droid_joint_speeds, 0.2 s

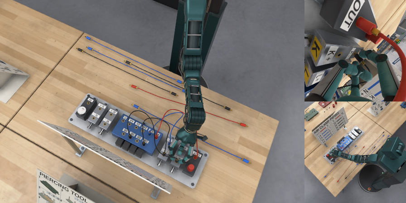R joints -28 37 65 -5 -94 23, 649 233 69, 76 4 -65, 65 7 76, 30, tips 0 29 106, 18 10 152, -18 10 152. Torso joints 690. Base. Camera 975 245 1233, -40 -19 -90, -46 89 2

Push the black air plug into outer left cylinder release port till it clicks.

[0.00, 0.01, -0.02, 0.00, 0.01, 0.00, 0.80, 0.000, 0.000, 0.000, 0.000, 0.000, 0.000, 0.004, -0.002, 0.006, 0.000, 0.000, 0.000, 0.00]
